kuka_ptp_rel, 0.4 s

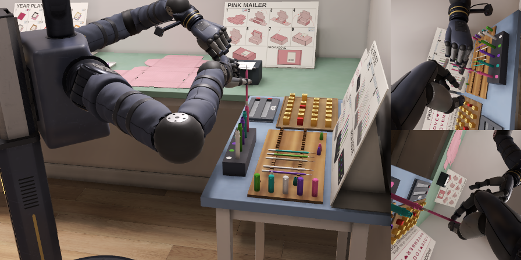R joints 63 82 -60 137 63 -22 -50, 500 -194 197, 94 8 -32, -8 100 2, 0, tips 16 39 124, 16 55 125, 6 43 67, -10 41 60, -21 40 54. L joints 95 28 -74 109 83 -52 -11, 491 -79 227, 43 -22 -87, 3 97 -23, 9, tips 15 -30 124, 15 -63 125, 6 -44 74, -10 -40 66, -21 -39 60. Torso joints 562. Base. Camera -205 -1308 615, 40 83 -39, 89 -45 -5

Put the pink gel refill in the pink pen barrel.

R: PTP_REL {A1 -0.75, A2 0.02, A3 -0.26, A4 -0.02, A5 -1.35, A6 0.60, A7 0.60}
R: GRIP(0.4)
